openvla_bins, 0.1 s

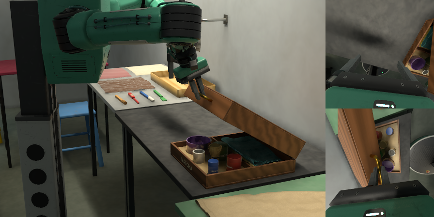R 129 -47 1646, 34 85 40, -87 44 -21, 10. L 66 -128 2021, 2 95 30, 48 25 -84, 110. Base. Camera 732, -1 -95 -30

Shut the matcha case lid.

124 134 128 128 128 129 16 128 128 128 128 128 128 255 128 128 128
